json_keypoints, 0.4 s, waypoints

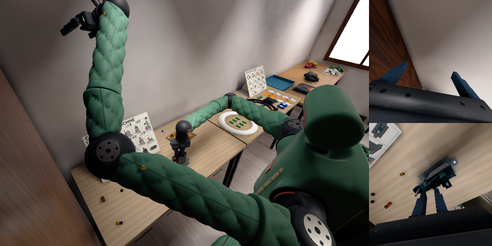R 631 -106 135, 8 6 -99, -67 -73 -10, 20. L 1008 76 788, 87 18 -47, 7 -97 -24, 110. Base. Camera 297 570 950, 33 -73 -60, -89 -46 6
{"right": {"points": [622.1, -113.9, 254.5, 645.0, -91.5, 137.1, 618.0, -121.0, 133.1]}, "left": {"points": [903.8, 54.4, 844.2, 1012.4, 12.7, 772.9, 1003.3, 138.6, 803.8]}, "base": [0.0, 0.0, 0.000]}

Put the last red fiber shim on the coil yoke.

{"right": {"points": [568.7, -160.1, 285.5, 594.8, -142.5, 168.0, 561.3, -164.2, 164.1]}, "left": {"points": [903.1, 53.9, 844.7, 1011.7, 12.1, 773.5, 1002.6, 138.1, 804.2]}}
